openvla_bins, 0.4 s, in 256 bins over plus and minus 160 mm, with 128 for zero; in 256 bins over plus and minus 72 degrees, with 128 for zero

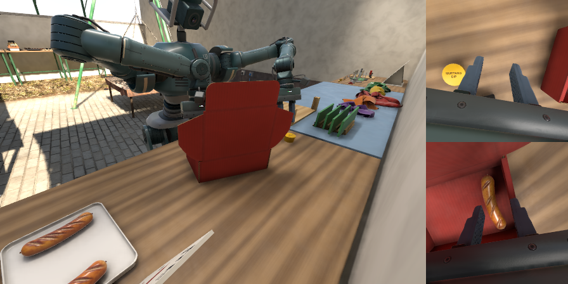R -37 -8 623, 4 97 24, -95 11 -29, 39. L 292 -88 771, 10 99 13, -93 14 -33, 40. Base. Camera 398, 3 -89 -46

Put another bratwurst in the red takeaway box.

72 121 73 131 150 140 91 128 128 128 128 128 128 93 128 128 128
